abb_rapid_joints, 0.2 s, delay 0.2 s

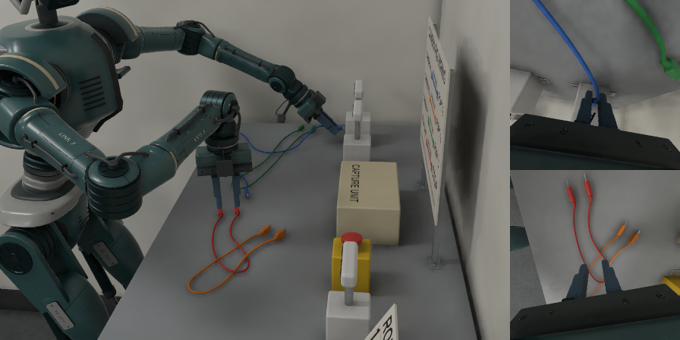R joints 71 36 -75 110 76 -99 147, 420 -121 957, 2 -1 -100, 97 24 2, 26. L joints 66 66 -87 80 61 -27 30, 609 449 893, 71 -1 -70, 1 100 1, 12. Torso joints 428. Base. Camera 704 -1265 1587, -17 89 -43, 98 17 -5
T_ROB_R: MoveAbsJ [71.4,35.7,-74.9,109.7,75.8,-98.7,146.8], vmax, fine, tool0;
T_ROB_R: g_MoveTo 25.9;
T_ROB_L: MoveAbsJ [66.4,65.6,-87.3,79.6,60.7,-27.2,30.3], vmax, fine, tool0;
T_ROB_L: g_MoveTo 11.9;
Set_torso [427.7];
Set_base [0.0,0.0,0.0];

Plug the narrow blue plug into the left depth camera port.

T_ROB_R: MoveAbsJ [71.4,35.6,-74.9,109.5,75.8,-98.7,146.6], vmax, fine, tool0;
T_ROB_L: MoveAbsJ [66.9,63.5,-87.2,76.4,63.0,-27.2,27.8], vmax, fine, tool0;
T_ROB_L: g_MoveTo 0.5;
